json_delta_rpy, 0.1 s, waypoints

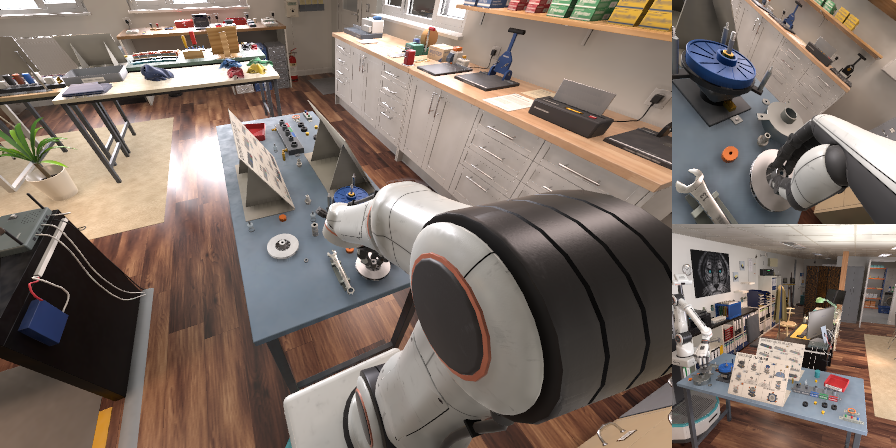R 424 -162 47, 0 0 -100, 28 -96 0, 10, tips 22 52 175, 33 83 177, 9 84 177, -15 61 79, -31 59 72. Base. Head -22 45. Camera 16 126 689, 66 -27 -70, -37 -93 0

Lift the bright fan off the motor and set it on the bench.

{"arm": {"position": {"x": -0.3, "y": 0.1, "z": -15.7}, "rotation": {"roll": 0.0, "pitch": 0.2, "yaw": 0.0}, "grip": 0.00, "thumb": {"thumb_x": 1.8, "thumb_y": 17.5, "thumb_z": -5.9}, "index": {"index_x": -1.8, "index_y": -8.2, "index_z": -3.4}, "middle": {"middle_x": -0.3, "middle_y": -9.8, "middle_z": -4.0}, "ring": {"ring_x": -0.4, "ring_y": 0.5, "ring_z": -0.2}, "little": {"little_x": 1.1, "little_y": -0.6, "little_z": 0.7}}}
